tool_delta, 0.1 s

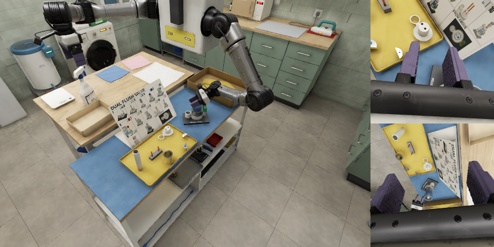R -461 392 800, 0 100 -5, -71 4 70, 94. L 44 786 1007, -86 48 -18, -22 -2 98, 36. Base. Camera 1012, 0 69 72, 100 0 0

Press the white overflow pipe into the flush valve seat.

R500500500 L521468539505498498502
